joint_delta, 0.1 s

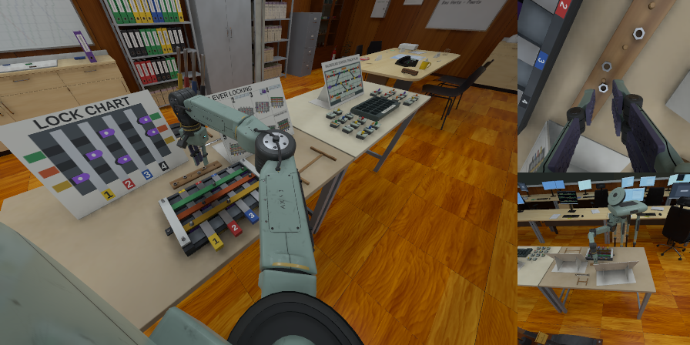R joints -20 99 -88 62 -83 97 -105, 629 500 55, 0 -1 -100, -13 99 -1, 22. Torso joints 619. Base. Camera 230 37 513, 65 32 -68, 44 -90 0

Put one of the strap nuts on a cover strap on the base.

R503497500503499496499500 B500500500
